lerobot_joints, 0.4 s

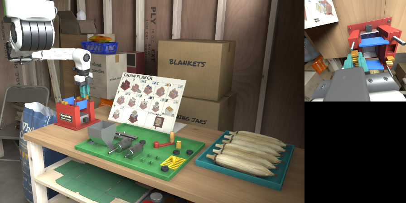R joints -71 76 92 73 -70 -77 86, 840 304 156, 14 11 -98, -99 1 -14, 20. Torso joints 554. Base. Camera -237 -798 544, 82 50 -27, 52 -85 2
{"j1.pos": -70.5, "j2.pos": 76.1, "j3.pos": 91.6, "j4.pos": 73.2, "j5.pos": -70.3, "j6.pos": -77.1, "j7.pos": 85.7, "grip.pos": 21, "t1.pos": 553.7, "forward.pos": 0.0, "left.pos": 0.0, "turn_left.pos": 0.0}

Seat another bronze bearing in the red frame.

{"j1.pos": -70.2, "j2.pos": 75.4, "j3.pos": 91.7, "j4.pos": 72.0, "j5.pos": -70.2, "j6.pos": -76.8, "j7.pos": 86.5, "grip.pos": 0, "t1.pos": 553.8, "forward.pos": 0.0, "left.pos": 0.0, "turn_left.pos": 0.0}
